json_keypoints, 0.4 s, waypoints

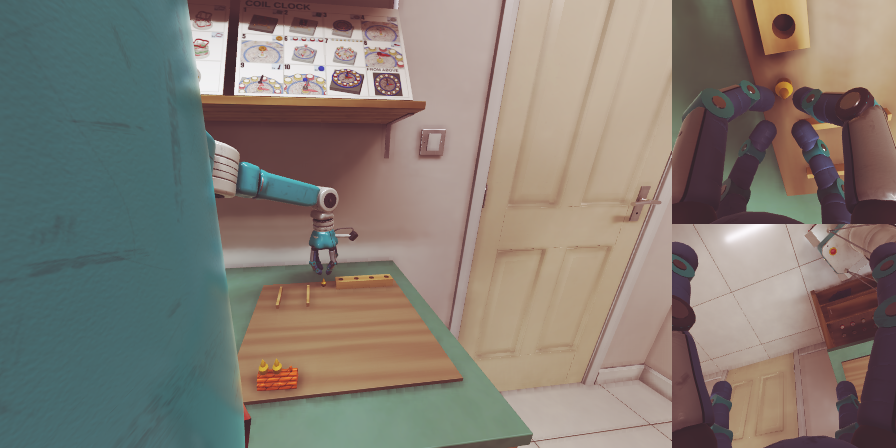R 273 -390 1393, 0 0 -100, 0 100 0, 126, tips 0 -73 123, 72 0 123, 0 72 123, -72 0 123. L 406 631 867, 1 -1 -100, 20 -98 1, 21, tips 0 17 123, 18 0 123, 0 -17 123, -17 0 123. Base. Head 60 16. Camera 123 80 1185, 49 83 -27, 86 -51 0
{"right": {"points": [273.6, -390.2, 1513.1, 273.5, -463.2, 1393.1, 273.4, -317.1, 1393.2], "thumb": [0.0, -72.6, 123.2], "index": [72.4, 0.0, 123.3], "middle": [0.0, 72.4, 123.3], "ring": [-72.4, 0.0, 123.3]}, "left": {"points": [405.3, 631.9, 987.2, 410.1, 610.4, 867.4, 402.0, 650.7, 866.9], "thumb": [0.0, 17.5, 123.4], "index": [17.8, 0.0, 123.0], "middle": [0.0, -17.1, 122.8], "ring": [-17.3, 0.0, 123.2]}, "base": [0.0, 0.0, 0.000], "head": [1.039, 0.278]}

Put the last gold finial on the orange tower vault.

{"right": {"points": [273.6, -390.1, 1513.2, 273.6, -463.1, 1393.1, 273.5, -317.0, 1393.2], "ring": [-72.3, 0.0, 123.3]}, "left": {"points": [403.8, 633.4, 943.2, 407.5, 612.4, 823.4, 399.5, 652.7, 823.1], "thumb": [0.0, 17.3, 123.3], "index": [17.3, 0.0, 123.1], "middle": [0.0, -17.4, 122.9], "ring": [-17.0, 0.0, 123.3]}, "head": [1.037, 0.279]}
